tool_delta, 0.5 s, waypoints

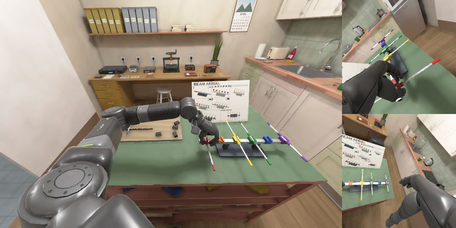R 374 36 177, 0 100 0, 62 0 79, 96, tips 15 -12 123, 21 106 124, 4 106 125, -13 107 122, -28 104 102. L 169 456 359, 1 100 -1, -100 1 3, 24, tips 15 -27 125, 24 -66 125, 6 -66 126, -10 -40 65, -21 -39 60. Base. Head 38 36. Camera 556, -1 61 79, 100 2 0

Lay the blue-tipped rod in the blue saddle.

R500500500500500500500 L463556458498500499498t500500500i500502500m500501500r500499501l500500500 B500500500
